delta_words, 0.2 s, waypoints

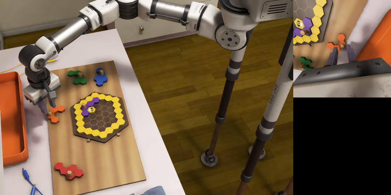R -339 943 807, 0 100 0, -63 0 -78, 28. Base. Camera 1766, 0 74 67, 100 0 0

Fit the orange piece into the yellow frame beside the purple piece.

R left 3 down 3 tipaway 0
